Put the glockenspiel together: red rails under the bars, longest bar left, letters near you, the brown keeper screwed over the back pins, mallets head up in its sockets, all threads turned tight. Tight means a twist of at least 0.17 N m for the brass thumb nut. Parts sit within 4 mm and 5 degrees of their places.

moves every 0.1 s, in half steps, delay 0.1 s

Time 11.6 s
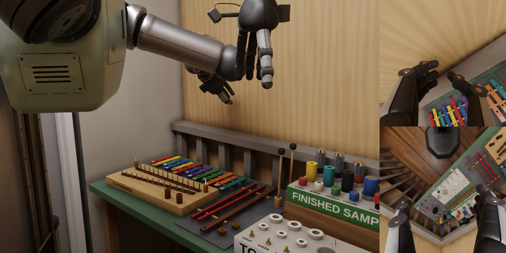C513 R533515420500600500497500600126t500425645i523574647m500574647r477574647e515426348 L538554594558563552517552417017t500518645i523483647m500483647r477483647e526514486

L504508483503518495500e469558500
L503508482502516496500e470550499
L502508480500514497500e472544500
L502508480500514497500e477534501
L502506480499512496500e479530500
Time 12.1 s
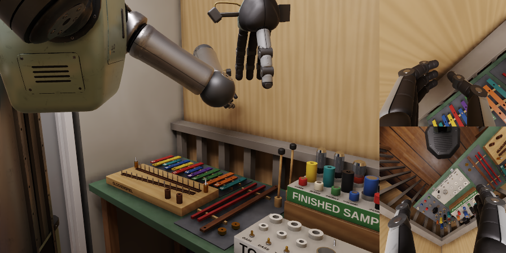C513 R533515420500600500497500600126t500425645i523574647m500574647r477574647e515426348 L540557589567560543506554416017t500518645i523483647m500483647r477483647e517531487

L499504483499510496500e482522500
L498504486499508498500
L498502488500506500500
L499502490500506500500
hold
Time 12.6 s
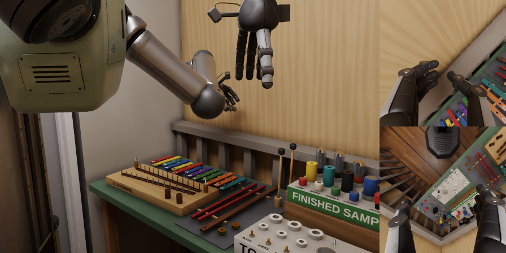C513 R533515420500600500497500600126t500425645i523574647m500574647r477574647e515426348 L541559585572559536499553415017t500518645i523483647m500483647r477483647e511539487

L497498497
hold
hold
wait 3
L496494495
hold
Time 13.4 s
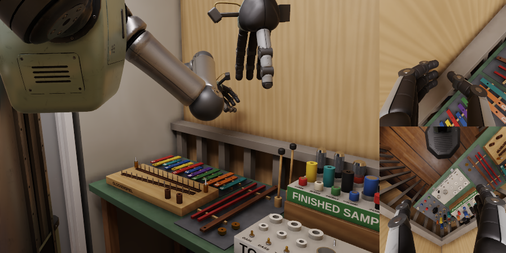C513 R533515420500600500497500600126t500425645i523574647m500574647r477574647e515426348 L541559585573559535498553415017t500518645i523483647m500483647r477483647e510539487

hold
hold
L497496500
L494494505503500500500
L488488513507502505500
L482480523509504508500
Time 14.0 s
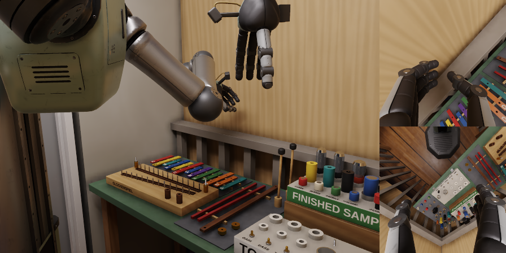C513 R533515420500600500497500600126t500425645i523574647m500574647r477574647e515426348 L541559585572559535498553415017t500518645i523483647m500483647r477483647e510540487

L478476529515504511500
L477470532520506514500e470524523
L479464531521510519500e455534530
L485464526524514522500e443536538
L491464518525516526500e434536543
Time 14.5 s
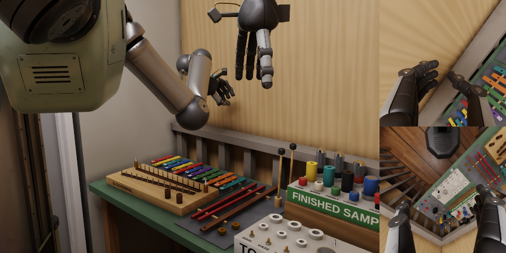C513 R533515420500600500497500600126t500425645i523574647m500574647r477574647e515426348 L536553593567563540485564424017t500518645i523483647m500483647r477483647e498549496

L500474506523520530500e425536545
L504486492523522533500e420530544
L508500478523524536500e417524544
L511514467519524539500e414518544
L509532458516524541500e416512543
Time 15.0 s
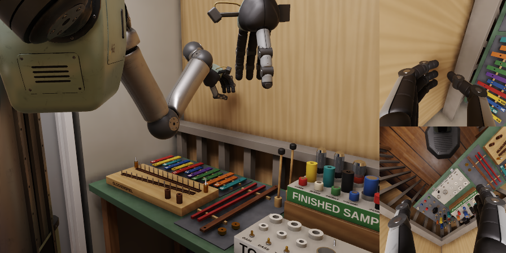C513 R533515420500600500497500600126t500425645i523574647m500574647r477574647e515426348 L537549594553573543451568445017t500518645i523483647m500483647r477483647e475559509

L501546452514524541500e420506539
L493554448511522538500e426500534
L486558449510520536500e432494531
L481558453508518535500e442492528
L478554458506516529500
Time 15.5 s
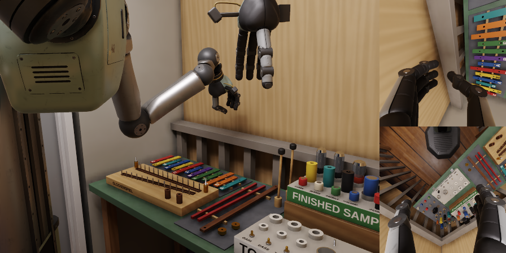C513 R533515420500600500497500600126t500425645i523574647m500574647r477574647e515426348 L536563581531584544419548467017t500518645i523483647m500483647r477483647e452559521

L479544466504512523500
L482532476503508519500
L488518486501504510500
L494506492500502503500
hold
